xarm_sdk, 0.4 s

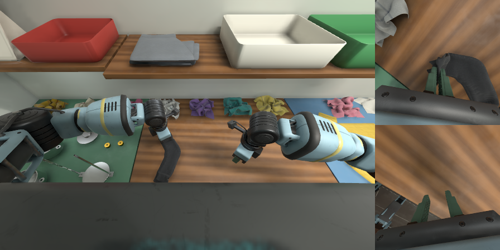R 353 -209 865, 0 1 -100, 77 -64 0, 36. L 467 114 836, 16 1 -99, -87 -47 -15, 6. Base. Head 0 54. Camera 156 0 1362, 58 0 -81, 0 -100 0
right.set_servo_cartesian([353.3, -209.0, 865.2, -179.8, -0.3, 50.2])
right.set_gripper_position(277)
left.set_servo_cartesian([467.0, 114.3, 836.3, -171.5, -3.6, -62.3])
left.set_gripper_position(50)
base.move(0.0, 0.0, 0.0)
head.move(0.1, 54.4)

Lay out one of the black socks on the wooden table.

right.set_servo_cartesian([353.1, -209.1, 865.3, -179.8, -0.3, 50.2])
left.set_servo_cartesian([444.3, 97.9, 847.0, -168.9, -3.4, -70.4])
left.set_gripper_position(54)
head.move(0.0, 54.3)
